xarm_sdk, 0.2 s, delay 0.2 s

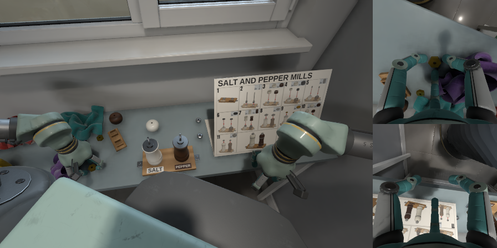R 365 -122 88, 0 0 -100, -15 99 0, 63, tips 0 -40 147, 34 20 147, -34 20 146. L 204 456 17, 0 0 -100, -98 21 0, 36, tips 0 26 147, 22 -13 147, -22 -13 147. Base. Head 21 52. Camera 94 29 611, 57 22 -79, 37 -93 0
right.set_servo_cartesian([365.1, -122.1, 87.7, -179.9, 0.1, -171.3])
right.set_gripper_position(378)
right.move_thumb(0.0, -39.6, 146.8)
right.move_index(34.3, 20.0, 146.9)
right.move_middle(-34.2, 19.7, 146.5)
left.set_servo_cartesian([203.7, 456.0, 16.8, -179.9, 0.0, -102.4])
left.set_gripper_position(213)
left.move_thumb(0.0, 25.8, 146.8)
left.move_index(22.4, -12.8, 146.9)
left.move_middle(-22.5, -12.9, 146.5)
base.move(0.0, 0.0, 0.0)
head.move(21.5, 52.1)

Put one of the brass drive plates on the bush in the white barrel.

right.move_thumb(0.0, -40.2, 146.8)
right.move_index(34.2, 19.9, 147.0)
right.move_middle(-34.3, 19.9, 146.4)
left.set_servo_cartesian([203.7, 456.3, 13.1, -179.9, 0.0, -102.4])
left.set_gripper_position(183)
left.move_thumb(0.0, 21.0, 146.7)
left.move_index(17.3, -10.6, 146.7)
left.move_middle(-18.5, -10.9, 146.5)
base.move(0.0, -0.1, 0.0)
